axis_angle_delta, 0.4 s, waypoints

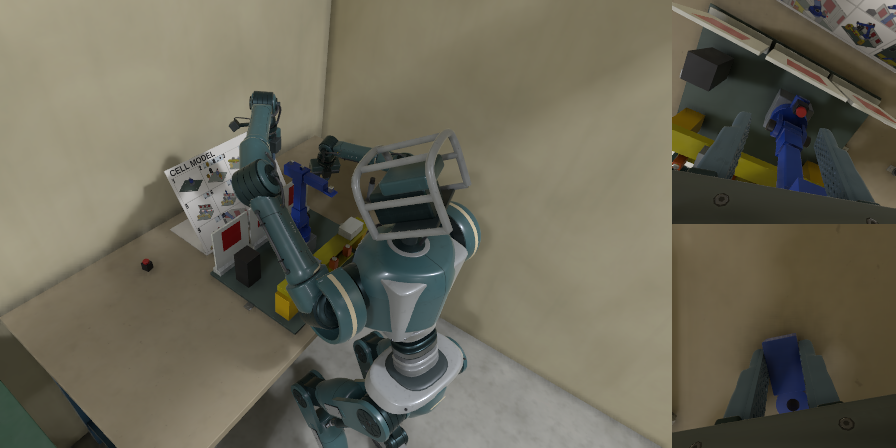R 682 -275 36, 27 -12 -96, -39 -92 0, 28. L 510 90 318, -1 0 -100, 48 -88 -1, 58. Base. Camera -382 635 1029, 55 -52 -65, -63 -77 9

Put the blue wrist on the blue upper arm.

right position: -7.5 2.6 14.2; rotation: 0.01 0.04 1.00 7.6; gripper: 2.3
left position: 0.0 0.0 0.0
base: 0.0 0.0 0.0
